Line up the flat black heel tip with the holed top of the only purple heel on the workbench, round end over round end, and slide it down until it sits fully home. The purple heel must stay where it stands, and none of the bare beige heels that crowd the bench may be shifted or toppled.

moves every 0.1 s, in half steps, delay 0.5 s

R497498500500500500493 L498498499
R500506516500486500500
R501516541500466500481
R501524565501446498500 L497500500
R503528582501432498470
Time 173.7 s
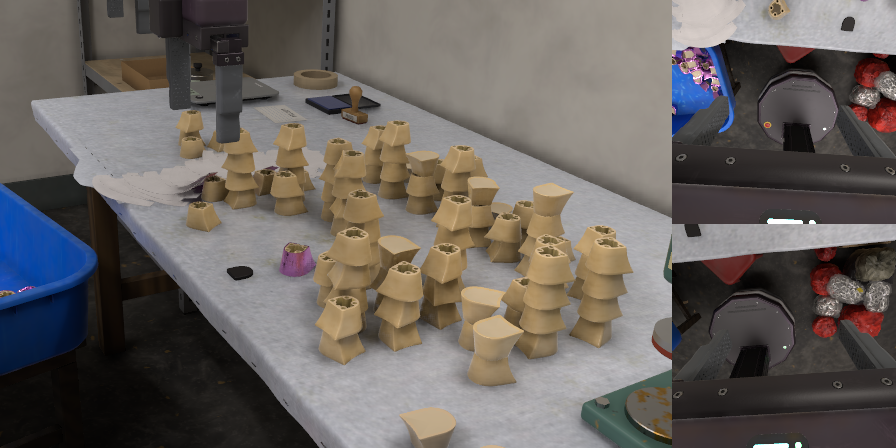C524 R468562449500600500552500414110e391511402 L432554529500600500552500414110e349511499

R503528591500426500500
R502524595500424500484
R501518596503424500500
R502510598503424500489
R502502600501424498500
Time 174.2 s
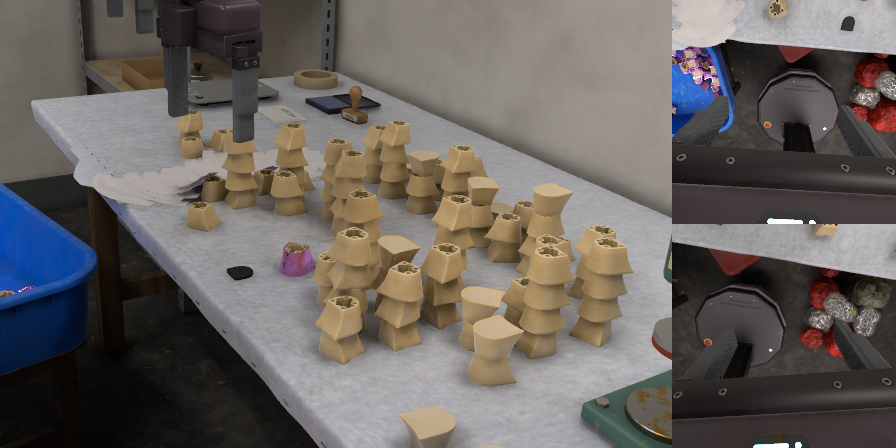C524 R469567462500600500580500440084e398511406 L432554529500600500552500414110e349511499

R502496603501424498493
R502490595500430500500
R502486579500442500500
R499488552503462500500
R498492520
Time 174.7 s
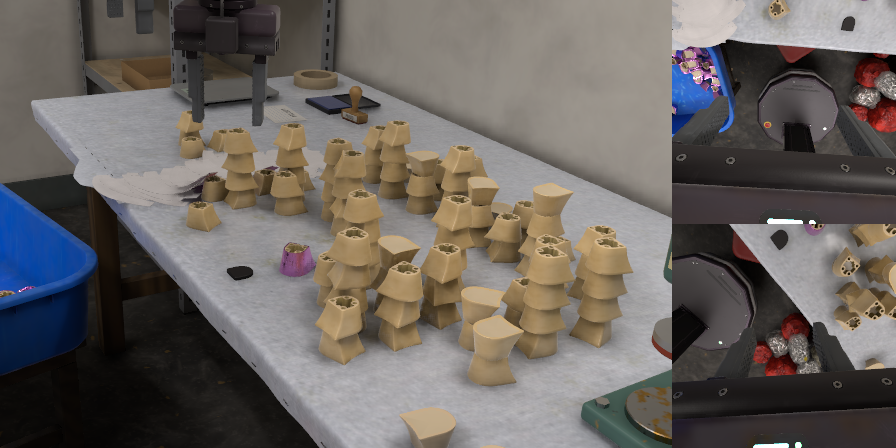C524 R470572489500600500600500510057e414510420 L432554529500600500552500414110e348511499

hold
hold
hold
hold
R498502499 L500500500
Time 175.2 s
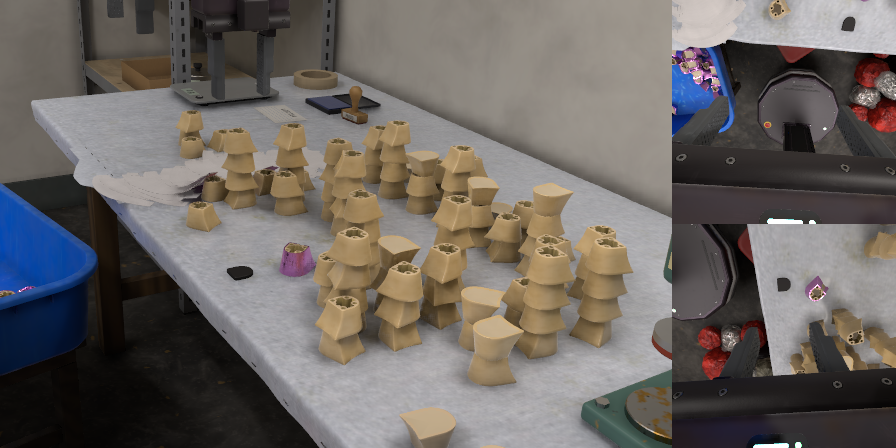C524 R471570508500600500585500552050e424504433 L432554529500600500552500414110e348511499

R498506499e505504504 L500506500e506506502
R498514499e505514504 L498516499e504518501
R498526499e503526505 L497526497e504528501
R500536497e503534503 L498536499e503536503
R498544499e505538504 L498544499e502540504
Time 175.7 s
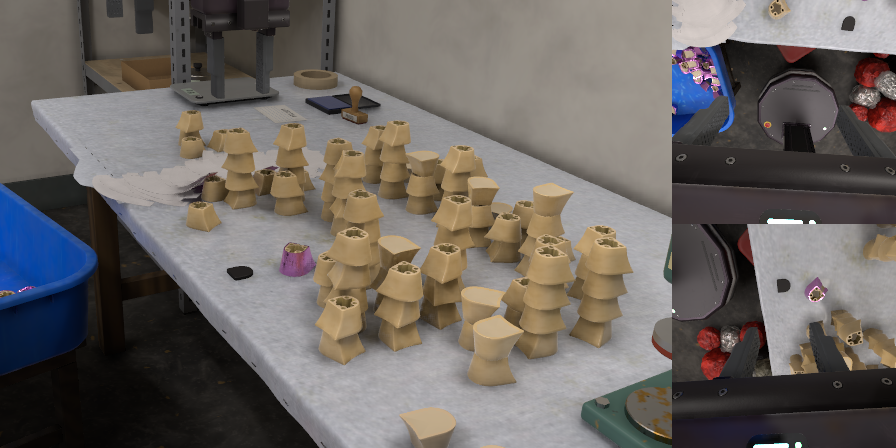C524 R471570507500600500586500552050e424504433 L432554529500600500552500414110e348511499

R498550499e507538504 L498550499e500542506
R498544499e505538504 L498544499e503542503
R498538499e502538504 L498538499e504540501
R498536499e502536504 L498538499e504540501
R497538497e505536504 L498540499e503540503
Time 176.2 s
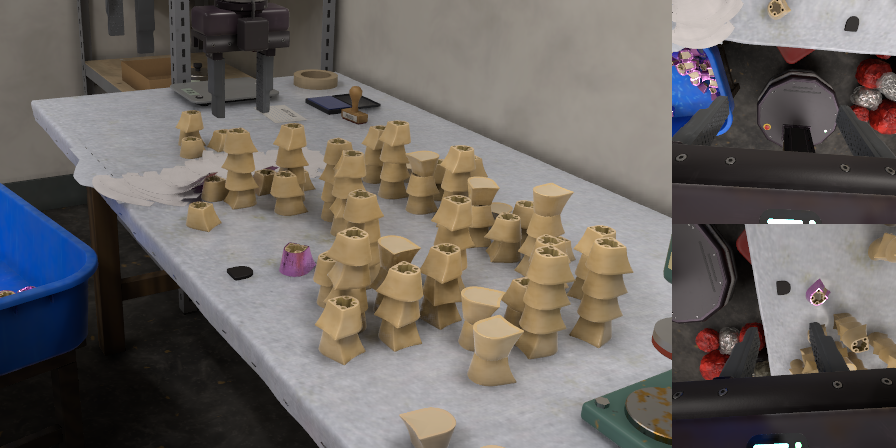C524 R471579507500600500586500552050e424512433 L432563529500600500552500414110e348519500

R497538497e505538504 L498538499e504540501
R498538499e502538504 L498538499e504540501
R500540497e502538504 L498538499e503540503
R498536499e503538505 L498536499e504540501
R498536499e505538504 L498536499e504540501
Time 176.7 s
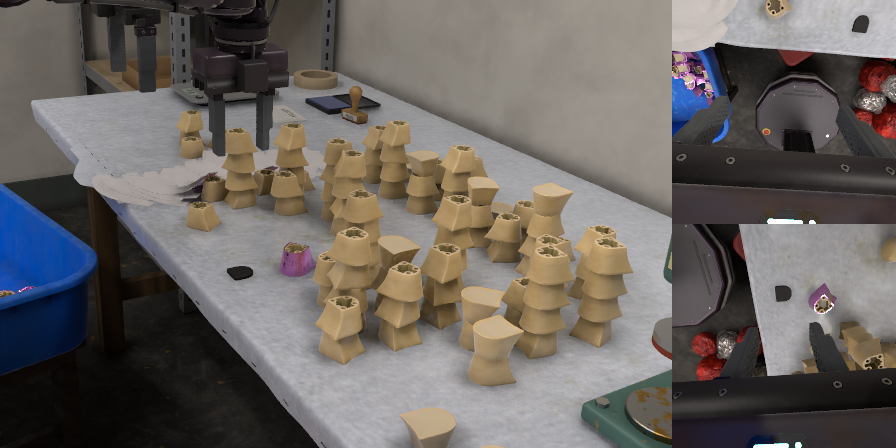C524 R471591507500600500586500552050e424523433 L432575529500600500552500414110e348531500

R498536499e503538505 L498538499e504540501
R500540497e503538503 L498540499e503540503
R498538499e502538504 L498538499e504540501
R498538499e502538504 L498538499e504540501
R498538499e502538504 L498538499e504540501
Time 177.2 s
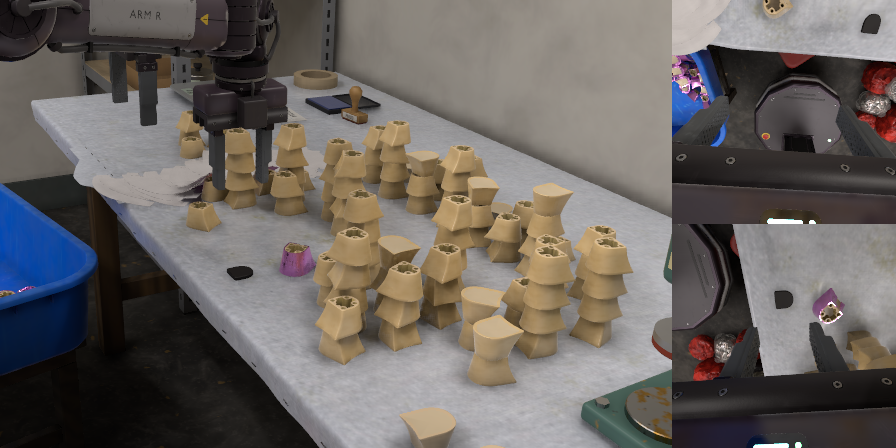C524 R471602507500600500586500552050e424534433 L432586529500600500552500414110e348542500

R498538499e505538504 L498538499e504540501
R498532499e502538504 L498532499e506540500
R498522499e499534504 L500522497e507536498
R498510499e502520504 L500510497e506520500
R498502499e503504503 L498502499
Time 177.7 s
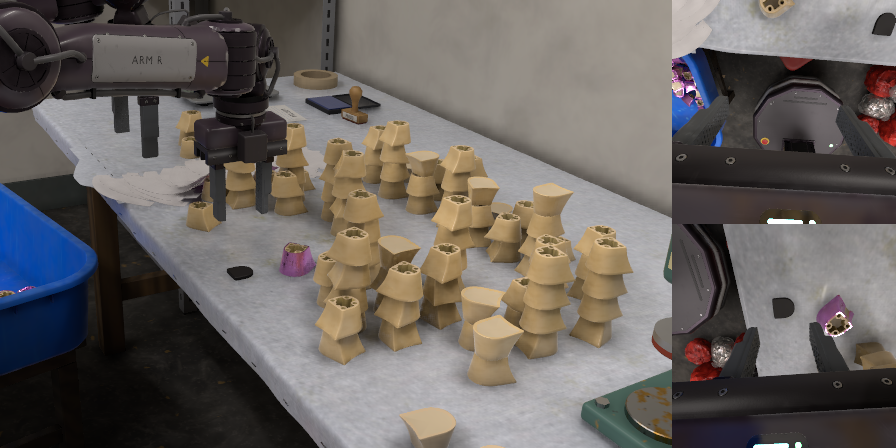C524 R471614507500600500586500552050e424545433 L432597529500600500552500414110e348553500

hold
hold
hold
hold
R500530497
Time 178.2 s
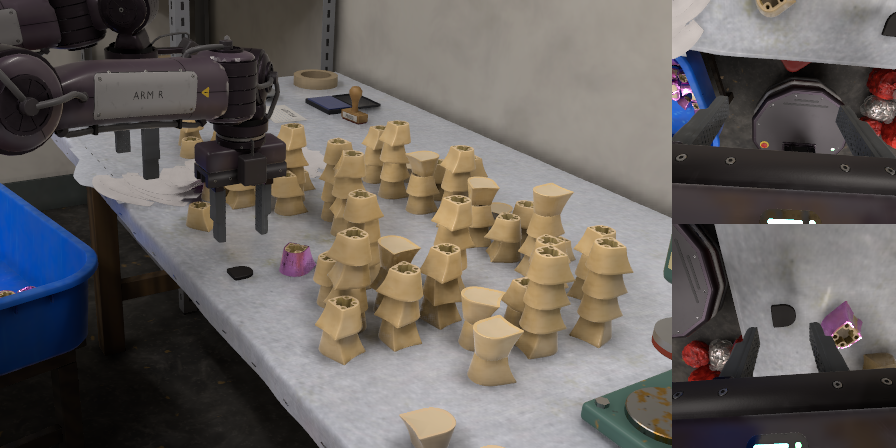C524 R471619507500600500586500552050e424553433 L432602529500600500552500414110e349560499

R501556496498498499500
R501554496
R501540498500500500500
R500530497
R498518499
R498508499
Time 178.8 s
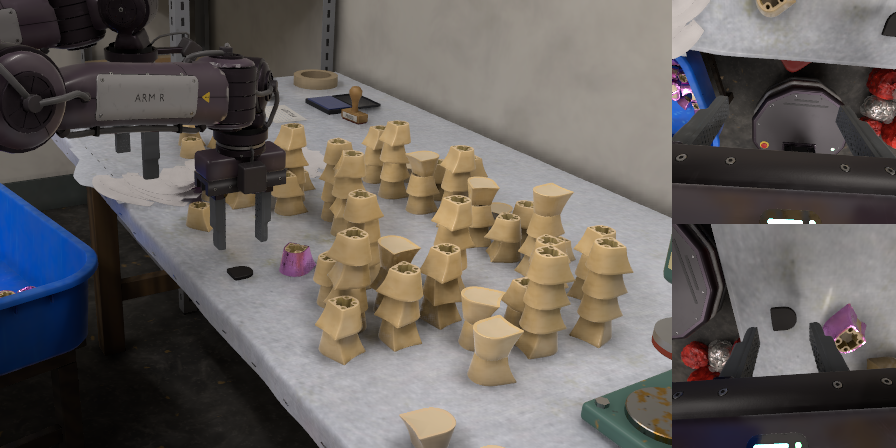C524 R471624507500600500586500552050e425552433 L432602529500600500552500414110e348560499

hold
hold
hold
hold
R497498497
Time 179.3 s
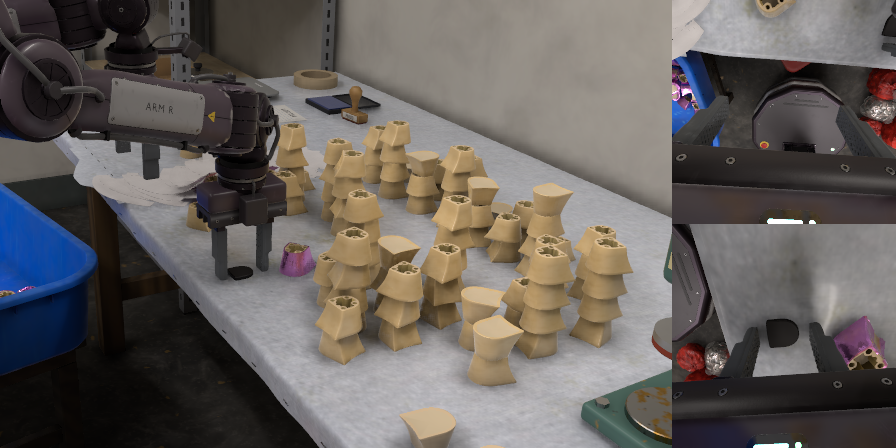C524 R471633507500600499585500552050e428550434 L432602529500600500552500414110e348560499

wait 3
R498498499500500500460
R498498499500500500460
R497498500500500500460
hold
R498498499500500500465
hold
hold
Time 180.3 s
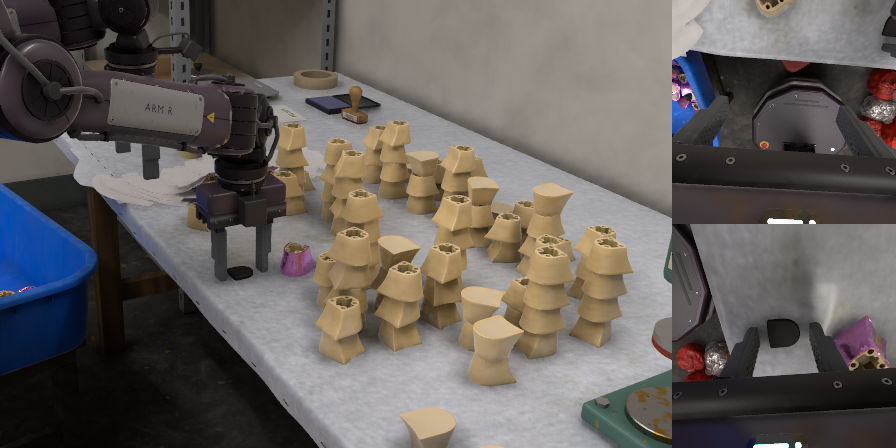C524 R471633507500600499585500552050e428551434 L432603529500600500552500414110e348560499

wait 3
R498484499
R500468497501504498500
R504452498500522500500
R511444499500542500500
R516454503500560500500
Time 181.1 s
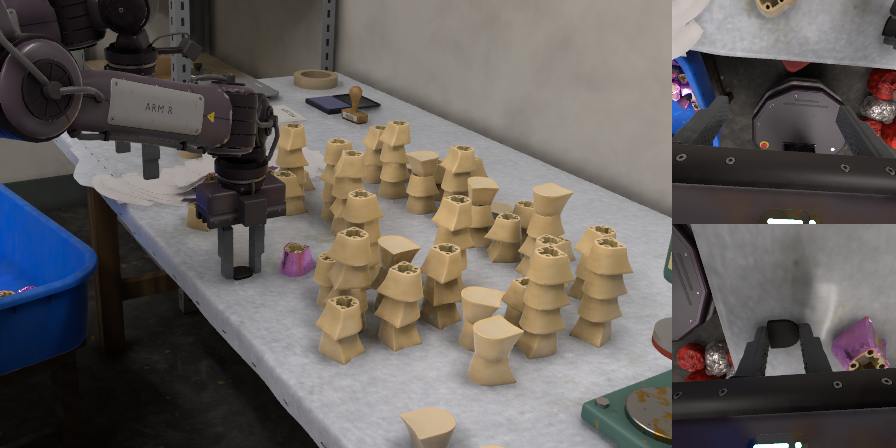C524 R471633507500600499585500552031e428551434 L432603529500600500552500414110e348560499

R519470503500572500500
R520478504500576500500
R520484504500576500500
R520488504500576500500
R521490503500578500500
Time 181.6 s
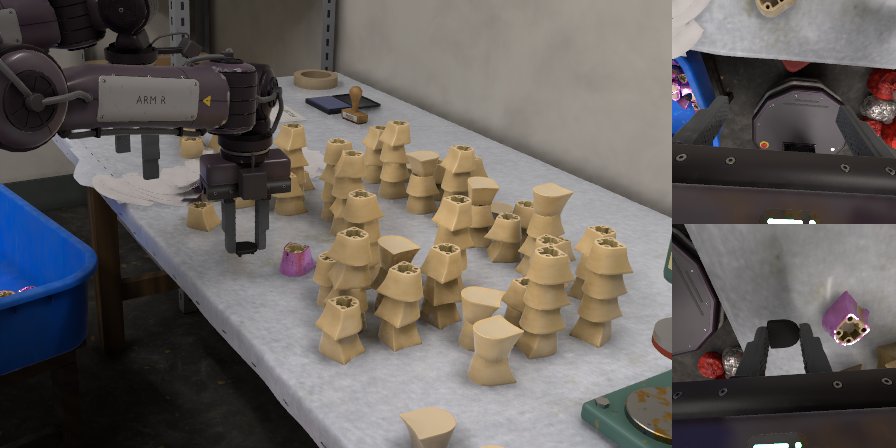C524 R473621507500600500597500525031e424552434 L432603529500600500552500414110e348560499

R520492502500576500500
R519494503500576500500
R519496503500576500500e515486516
R519496503498576499500e518486513
R520496502500576500500e515486516
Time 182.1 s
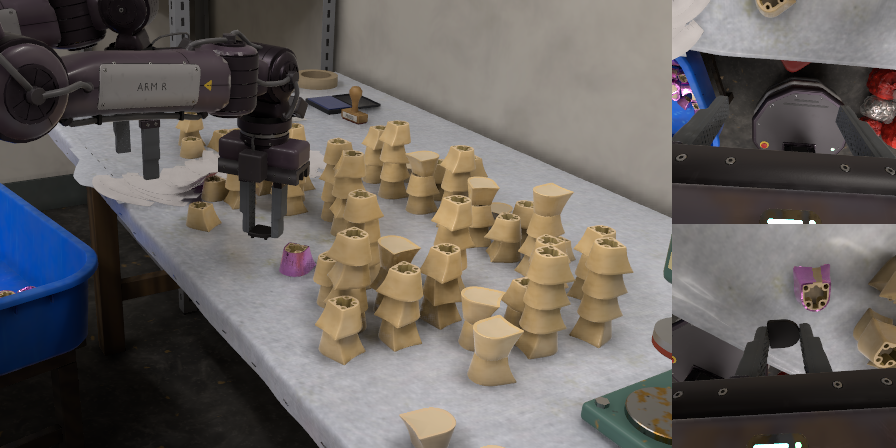C524 R479618508500600500591500459031e424551437 L432603529500600500552500414110e349560499

R519496503500576500500e514484518
R520494504501576498500e515482519
R519494503501574498500e515484519
R517496502500566500500e515482519
R516498500500552500500e515484516
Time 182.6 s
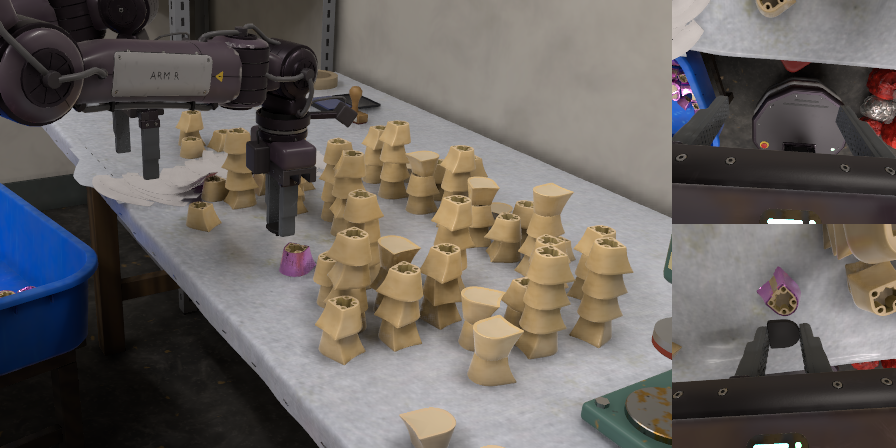C524 R485617510499600500533500406031e427547442 L432603529500600500552500414110e348560499

R510498501500528500500e512488511
hold
hold
hold
R497498497500500500500
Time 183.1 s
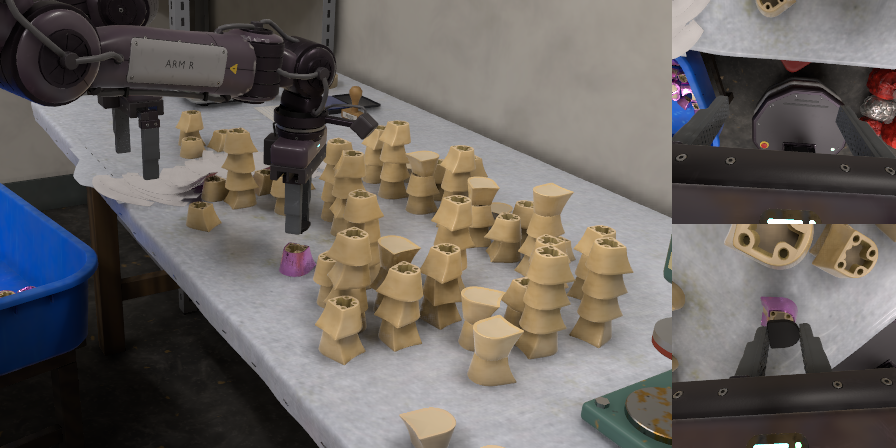C524 R490616511500600500473500404031e430544445 L432603529500600500552500414110e348560499

hold
R496504499
R493514499
R492518501501502498500
R490520502
R492518501e509494502
R496514499e511492502
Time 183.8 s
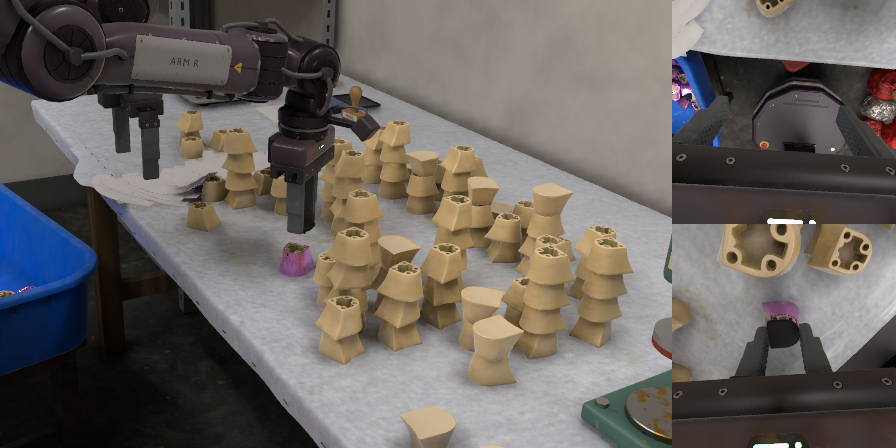C524 R491616511500600500466500406031e431543446 L432603529500600500552500414110e348560499

R498508499e509494505
hold
hold
hold
hold
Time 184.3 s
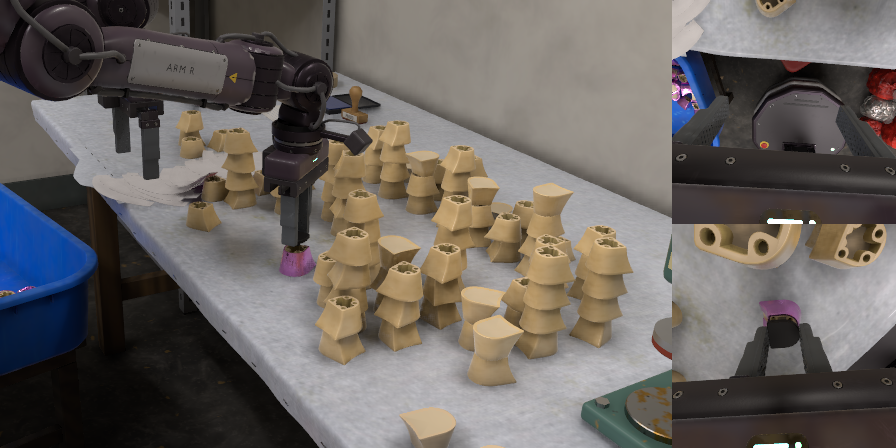C524 R489622511500600500465500406031e431543446 L432602529500600500552500414110e348560499

hold
R498500496
R498504496
R500504497
R498504499
R498506499
R497508497
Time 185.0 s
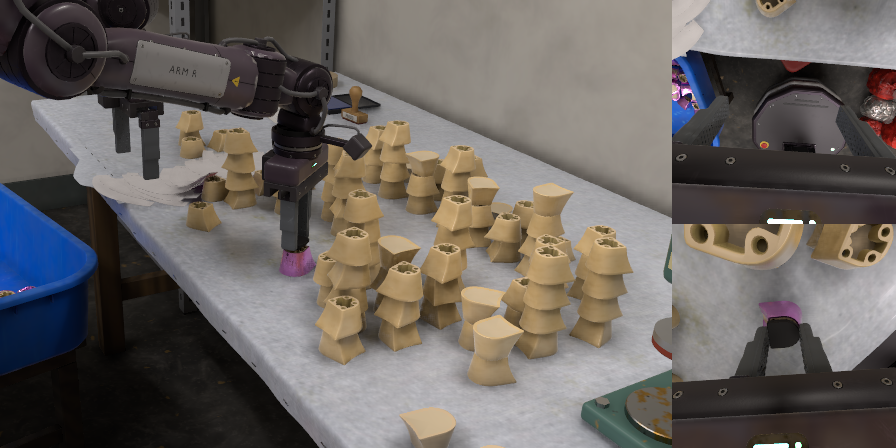C524 R489623511500600500465500406031e431543446 L432603529500600500552500414110e348560499

R497510497
R497516497
R497522497499500502500
R497524497
R497524497
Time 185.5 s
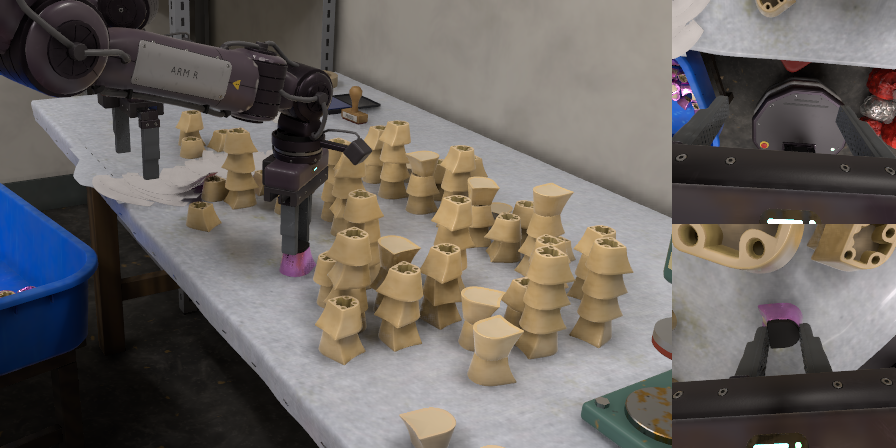C524 R489624511500600500465500406031e431542446 L432602529500600500552500414110e348560499

hold
hold
R495516496
R495506496
R495500496
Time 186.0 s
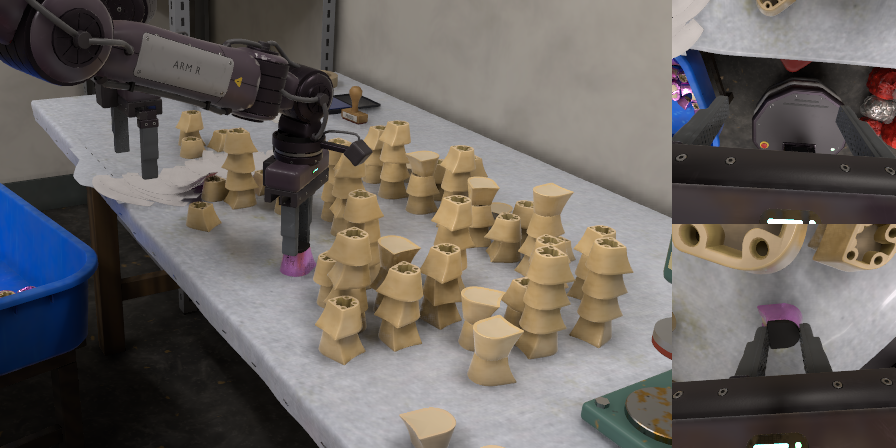C524 R490625512500600500465500406031e433540448 L432602529500600500552500414110e349560500

R495496496
R495494496
hold
hold
hold
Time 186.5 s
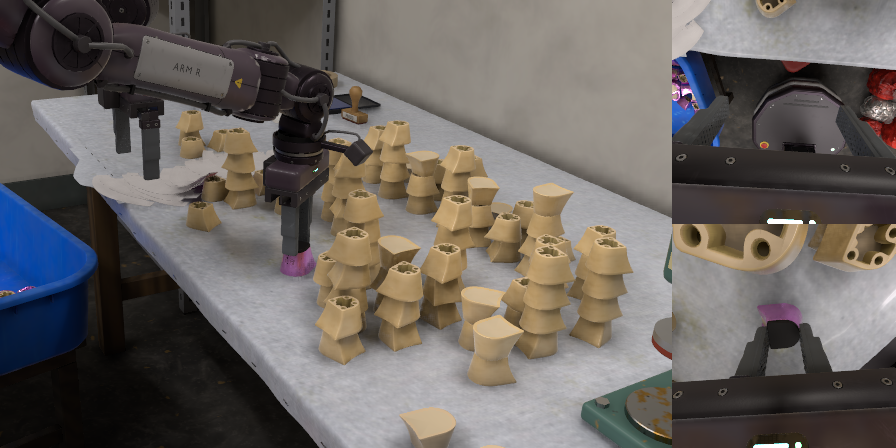C524 R490625512500600500465500406031e433541448 L432603529500600500552500415110e349560500

hold
hold
R498500499
R498502499500500500519
hold
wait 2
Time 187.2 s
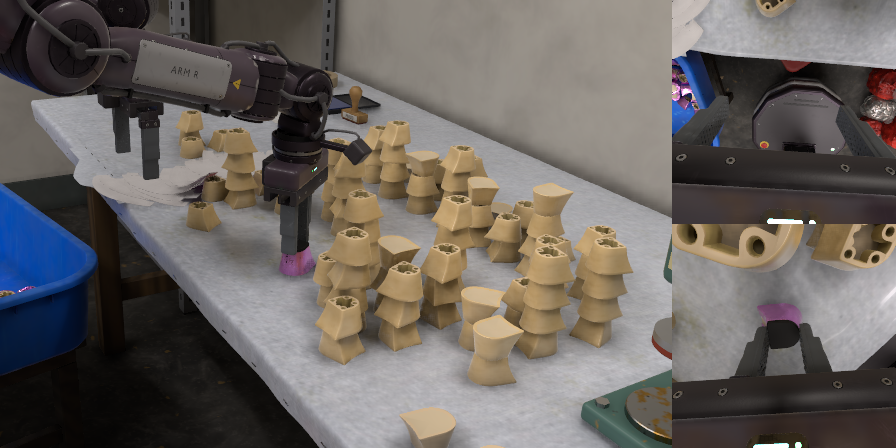C524 R489624511500600500465500406031e432542447 L432603529500600500552500414110e348560499

hold
hold
R498496496
R498482496
R498466499
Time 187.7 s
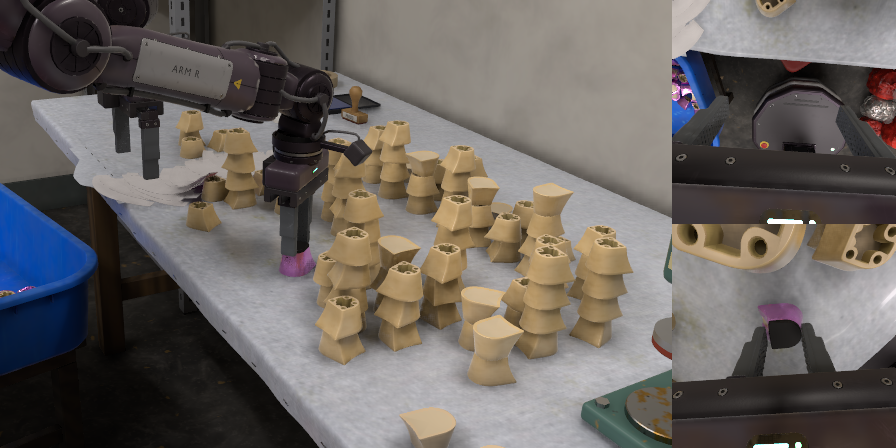C524 R489625511500600500465500406048e432542447 L432603529500600500552500414110e348560499

R498452499
R498442496
R498432496
R498436496
R498460499
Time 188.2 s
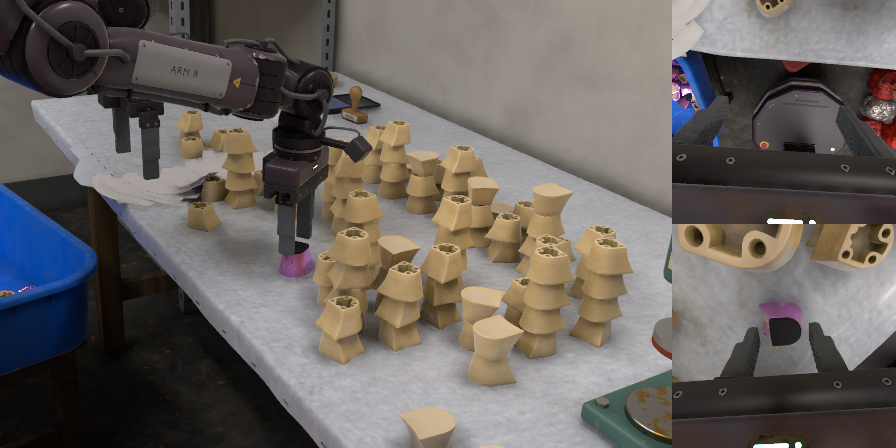C524 R489622511500600500465500406050e431542446 L432603529500600500552500414110e348560499

hold
hold
hold
hold
hold
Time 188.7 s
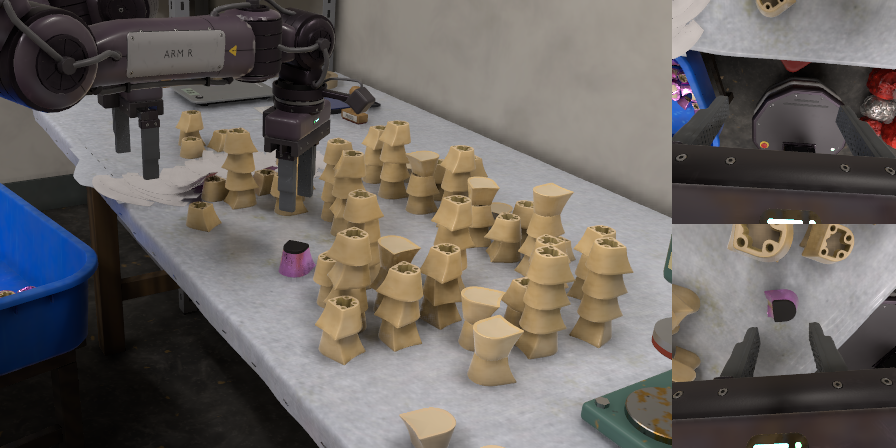C524 R489606511500600500465500406050e429545443 L432603529500600500552500414110e348560499

hold
hold
hold
hold
hold
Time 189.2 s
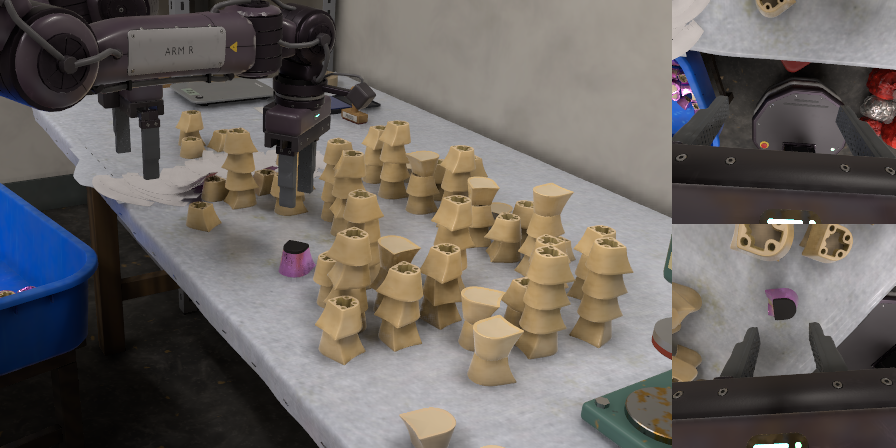C524 R489606511500600500465500406050e430545443 L432603529500600500552500414110e348560499

hold
hold
hold
hold
hold
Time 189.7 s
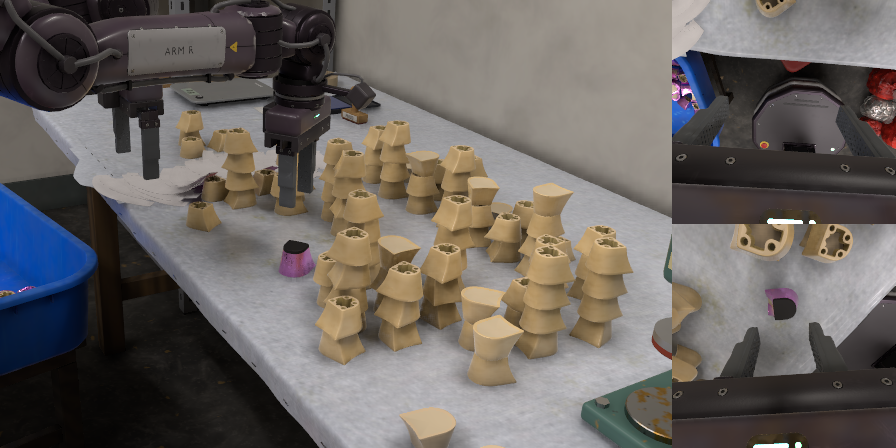C524 R489606511500600500465500406050e430545443 L432603529500600500552500414110e348560499

done
